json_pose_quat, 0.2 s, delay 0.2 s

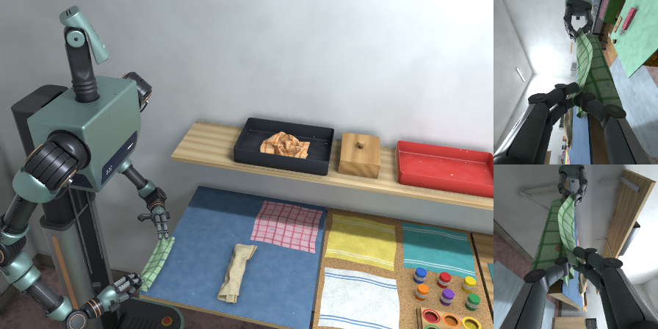R 185 -117 801, 50 86 -4, 7 0 100, 0, tips 0 -7 146, 12 4 148, -12 2 146. L 184 103 800, 50 -87 -4, -7 0 -100, 0, tips 0 5 146, 12 -4 147, -12 -2 148. Base. Camera 754 -1015 1975, -18 80 -56, 97 23 2
{"right": {"position": [0.185, -0.117, 0.801], "rotation": [0.160, 0.209, 0.689, 0.676], "gripper": 0.000, "thumb": [0.000, -0.007, 0.146], "index": [0.012, 0.004, 0.148], "middle": [-0.012, 0.002, 0.146]}, "left": {"position": [0.184, 0.103, 0.800], "rotation": [0.159, -0.208, 0.689, -0.676], "gripper": 0.000, "thumb": [0.000, 0.005, 0.146], "index": [0.012, -0.004, 0.147], "middle": [-0.012, -0.002, 0.148]}, "base": [0.000, 0.000, 0.000]}

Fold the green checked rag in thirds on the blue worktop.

{"right": {"position": [0.186, -0.117, 0.802], "thumb": [0.000, 0.010, 0.136], "index": [0.012, -0.011, 0.140], "middle": [-0.012, -0.010, 0.140]}, "left": {"position": [0.186, 0.103, 0.802], "thumb": [0.000, -0.012, 0.136], "index": [0.012, 0.009, 0.140], "middle": [-0.012, 0.013, 0.140]}}
